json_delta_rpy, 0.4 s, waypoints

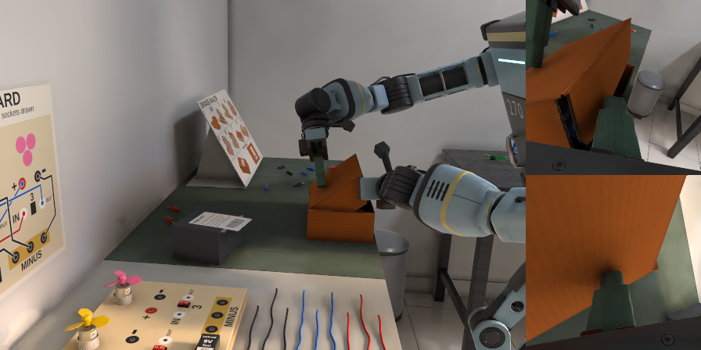R 560 28 895, -15 52 -84, 7 85 52, 0. L 442 64 897, 22 -93 -28, -97 -23 1, 0. Base. Camera 555 1207 1232, 12 -96 -26, -99 -13 1

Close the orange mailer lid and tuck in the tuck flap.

{"right": {"position": {"x": 0.5, "y": 0.3, "z": -1.7}, "rotation": {"roll": -0.1, "pitch": 0.1, "yaw": 0.0}}, "left": {"position": {"x": 5.0, "y": -0.4, "z": -0.4}, "rotation": {"roll": 0.2, "pitch": -6.0, "yaw": 0.5}}, "base": {"forward": -0.3, "left": 0.3, "turn_left": 0.0}}
